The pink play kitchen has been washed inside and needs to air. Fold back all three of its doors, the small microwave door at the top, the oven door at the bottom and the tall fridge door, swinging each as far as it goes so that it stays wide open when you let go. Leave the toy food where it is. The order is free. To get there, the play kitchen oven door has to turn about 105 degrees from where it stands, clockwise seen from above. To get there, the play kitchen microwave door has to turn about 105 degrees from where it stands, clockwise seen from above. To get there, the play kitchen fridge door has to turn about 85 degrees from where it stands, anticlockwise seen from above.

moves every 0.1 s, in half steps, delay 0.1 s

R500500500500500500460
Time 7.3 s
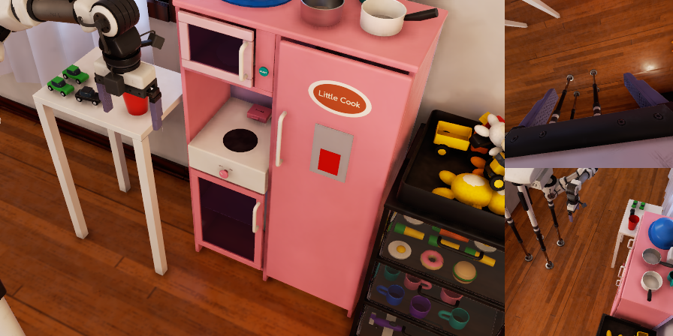C544 R439686471501600500589499455110e361653511

R509504514504500499460
R520510533511502496460
R535516558518502492460
R546520577525504487460
R556524593528504484469e501506504
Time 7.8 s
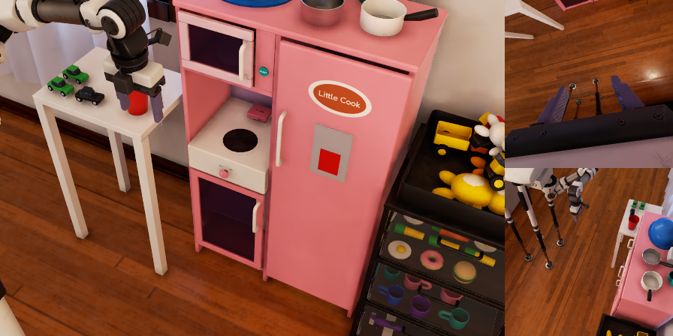C544 R444688480505599509589500454070e362653511

R560526600532506482500e501506504
R563524603532506482500e504510505
R563522603530506483500e516534516
R563522603528504484500e522548520
R565524600526502484500e520540516
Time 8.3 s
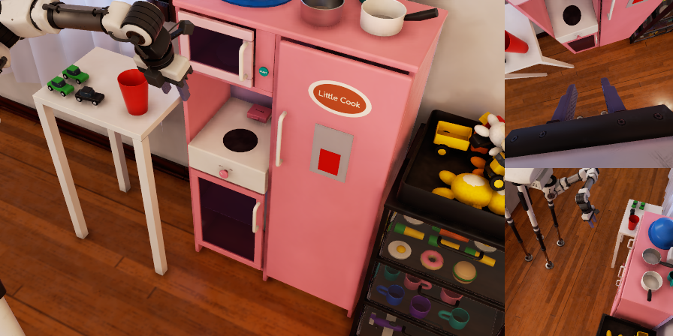C544 R459694505519592534587500450041e363657513

R563522601524502485500e518528511
R563520601524502485500e520522508
R563524601524500485500e520524508
R563524601524500485500e523524507
R561524595524500485500e523526507
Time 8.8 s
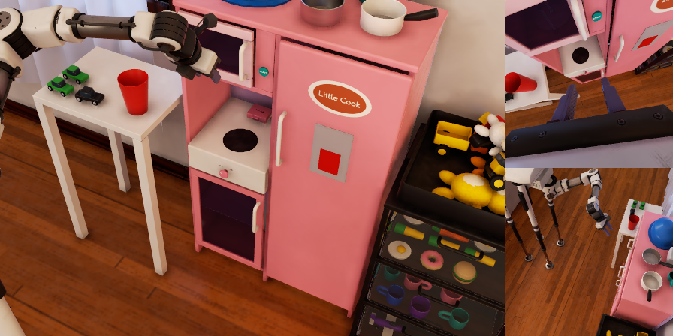C544 R476700532530580552586500449041e369665516

R554524589524500485500e521526505
R546522571524502485500e515524505
R532518550521502486500
R518510528514502491500
hold
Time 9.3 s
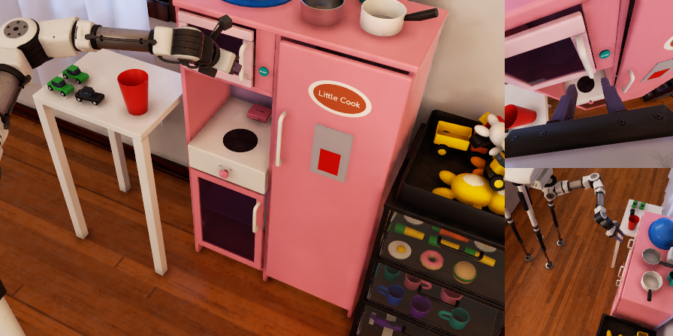C544 R487705550539565565586500449041e374672518

R503500501
hold
hold
R506510511
R517522526
R526534539
